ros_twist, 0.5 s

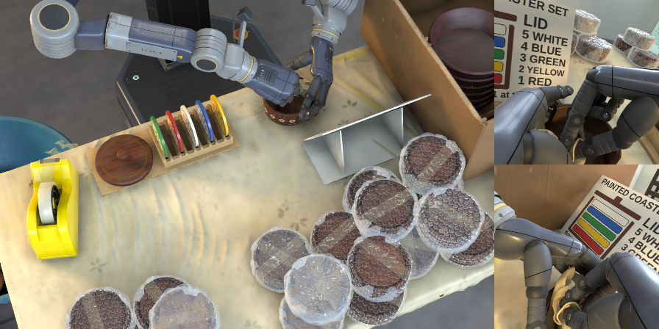R 519 15 45, -11 41 -90, 80 57 17, 0, tips 18 43 122, 27 51 126, 5 35 118, -10 43 55, -22 42 51. L 520 5 40, -3 -82 -57, -100 5 -2, 96, tips 18 4 125, 31 -126 113, 4 -116 122, -13 -114 118, -28 -99 105. Camera 1364 -508 1408, -46 22 -86, 46 89 -2

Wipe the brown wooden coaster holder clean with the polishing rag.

right_twist: {linear: {x: 0.001, y: -0.003, z: -0.007}, angular: {x: -0.16, y: -0.25, z: 0.42}}
right_gripper: {position: 0.000}
right_thumb: {thumb_x: 0.000, thumb_y: 0.000, thumb_z: 0.000}
right_index: {index_x: 0.000, index_y: 0.000, index_z: 0.000}
right_middle: {middle_x: 0.000, middle_y: 0.000, middle_z: 0.000}
right_ring: {ring_x: 0.000, ring_y: 0.000, ring_z: 0.000}
right_little: {little_x: 0.000, little_y: 0.000, little_z: 0.000}
left_twist: {linear: {x: 0.000, y: 0.000, z: 0.000}, angular: {x: 0.00, y: 0.00, z: 0.00}}
left_gripper: {position: 0.095}
left_thumb: {thumb_x: 0.000, thumb_y: 0.000, thumb_z: 0.000}
left_index: {index_x: 0.000, index_y: 0.000, index_z: 0.000}
left_middle: {middle_x: 0.000, middle_y: 0.000, middle_z: 0.000}
left_ring: {ring_x: 0.000, ring_y: 0.000, ring_z: 0.000}
left_little: {little_x: 0.000, little_y: 0.000, little_z: 0.000}
